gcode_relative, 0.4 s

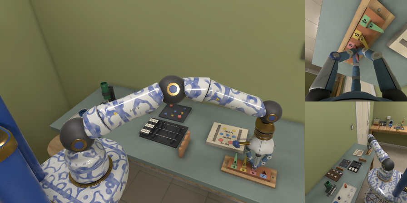R 409 -513 872, -2 2 -100, 100 5 -2, 3, tips 0 -8 147, 9 5 147, -9 5 147. Base. Camera -256 -523 1589, 69 47 -56, 51 -86 -10

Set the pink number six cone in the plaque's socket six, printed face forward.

G91 G1 X0.0 Y-0.1 Z0.9 A0.0 B0.0 C0.0 S23.5
M100 (thumb) 0.0 -13.7 0.4
M100 (index) 10.1 6.7 0.4
M100 (middle) -10.0 6.7 0.4
